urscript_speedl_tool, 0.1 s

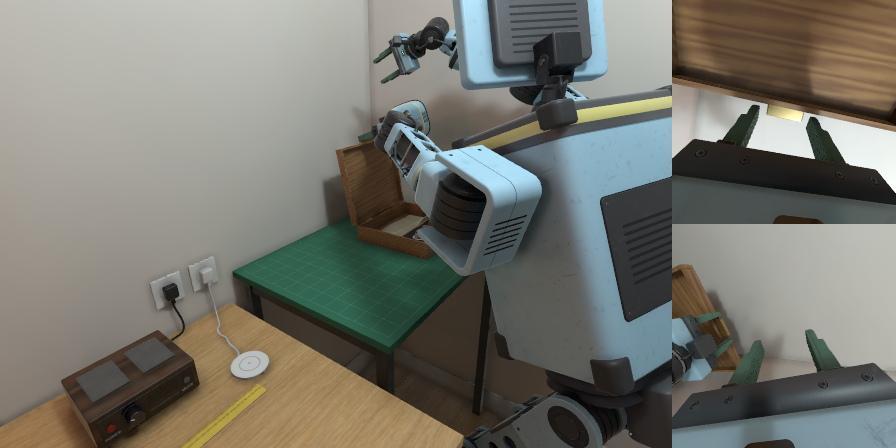R 149 6 1343, -68 43 59, -32 -90 29, 59. L 104 223 1383, -68 31 66, -70 0 -72, 66. Base. Camera 1411, -2 37 93, 100 6 0

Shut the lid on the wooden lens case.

speedl(in_tool([0.000, 0.000, 0.000, 0.00, 0.00, 0.00]), a=5) # right
rq_move(119) # right
speedl(in_tool([0.000, -0.004, 0.025, 0.00, 0.00, 0.00]), a=5) # left
rq_move(104) # left
set_base([0.000, 0.000, 0.00])
